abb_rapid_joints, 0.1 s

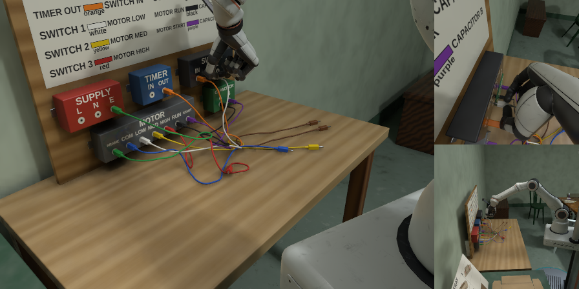R joints 3 44 77 -39 39 96, 850 -70 156, 37 34 -87, 23 -94 -26, 0, tips 20 51 155, 27 77 156, 9 64 89, -15 61 79, -31 59 72. Torso joints 576. Base. Camera -73 384 497, 79 -38 -48, -45 -89 -4
MoveAbsJ [3.0,44.3,77.4,-39.4,39.3,96.0], vmax, fine, tool0;
g_MoveTo 0.0;
Set_thumb [19.8,50.9,154.7];
Set_index [27.3,77.3,156.1];
Set_middle [9.2,64.1,88.9];
Set_ring [-14.7,61.2,79.4];
Set_little [-31.2,59.2,72.0];
Set_torso [576.2];
Set_base [0.0,0.0,0.0];

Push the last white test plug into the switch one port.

MoveAbsJ [2.8,44.9,76.6,-39.5,39.6,95.9], vmax, fine, tool0;
Set_thumb [27.8,73.9,142.7];
Set_index [30.0,58.6,144.3];
Set_middle [9.2,63.5,89.2];
Set_ring [-14.6,61.0,79.4];
Set_little [-30.3,58.8,72.5];
Set_base [0.1,0.1,0.0];
